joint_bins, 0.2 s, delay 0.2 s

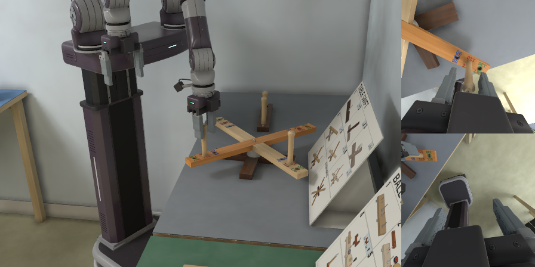R joints 15 0 16 135 0 28 -10, 291 -253 336, 0 0 -100, -10 -99 0, 94. L joints -36 49 38 54 0 39 36, 449 -92 150, 0 0 -100, 0 -100 0, 44. Torso joints 859. Base. Camera 1361 -1038 739, -64 65 -41, 72 69 -4

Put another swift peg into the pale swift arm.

128 128 128 128 128 128 128 255 128 121 129 132 128 130 128 120 128 128 128 128
